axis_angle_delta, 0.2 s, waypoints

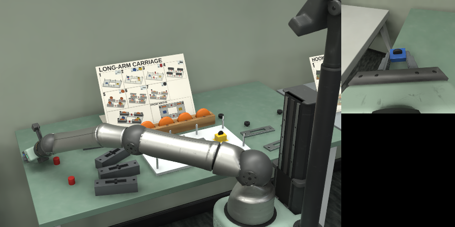R 629 -687 19, 32 -76 -56, -92 -38 0, 41. Base. Camera 704 950 959, -35 -82 -45, -92 40 -3

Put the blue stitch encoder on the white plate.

position: 0.0 0.0 0.0; gripper: 3.1
base: 0.0 0.0 0.0
